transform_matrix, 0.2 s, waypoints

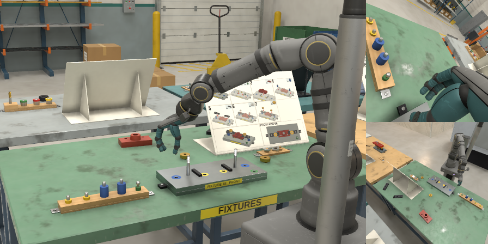R 460 212 137, -1 -1 -100, 94 35 -1, 30, tips 13 18 105, 20 60 105, 5 61 105. Base. Camera -581 907 578, 78 -56 -28, -58 -82 2
matrix: -0.352 0.936 -0.009 0.460 0.936 0.351 -0.012 0.212 -0.009 -0.013 -1.000 0.137; gripper: 0.030; thumb: 0.013 0.018 0.105; index: 0.020 0.060 0.105; middle: 0.005 0.061 0.105
base: 0.000 0.000 0.000

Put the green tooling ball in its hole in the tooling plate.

matrix: -0.396 0.918 -0.002 0.481 0.918 0.396 0.001 0.278 0.002 -0.001 -1.000 0.099; thumb: 0.013 0.018 0.104
